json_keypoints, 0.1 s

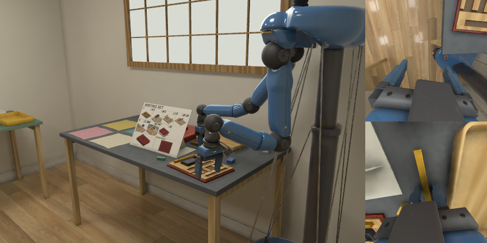R 602 -243 21, 0 0 -100, -23 -97 0, 33. L 305 377 124, 14 -8 -99, -47 -88 1, 94. Base. Camera -161 1503 654, 45 -86 -25, -89 -46 -2
{"right": {"points": [601.2, -243.0, 141.0, 607.7, -217.4, 21.0, 595.6, -268.7, 21.0]}, "left": {"points": [288.6, 386.1, 242.1, 278.2, 326.3, 124.0, 331.8, 426.8, 123.3]}, "base": [0.0, 0.0, 0.000]}

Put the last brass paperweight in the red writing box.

{"right": {"points": [600.7, -242.9, 141.1, 603.5, -233.3, 21.1, 598.8, -252.7, 21.1]}, "left": {"points": [288.4, 386.2, 242.1, 278.0, 326.4, 124.0, 331.7, 426.9, 123.3]}, "base": [-0.1, -0.2, 0.000]}
